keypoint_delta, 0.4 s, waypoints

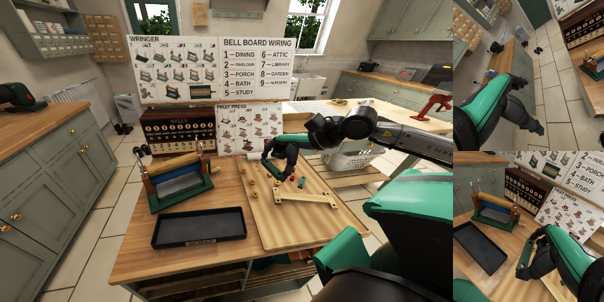R 141 301 333, -32 94 -13, -42 -2 91, 51, tips 14 1 125, 15 90 126, 6 45 63, -10 43 55, -22 42 51. L -494 66 101, 0 100 0, 49 0 -87, 96, tips 15 12 123, 21 -106 124, 4 -106 125, -13 -107 122, -28 -104 102. Base. Head -29 35. Camera 572, 1 59 81, 100 -1 0

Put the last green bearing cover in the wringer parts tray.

R513641501495498511508500483t502525500i502476499m500500501r500499500l500500500 L499500500 B500500500
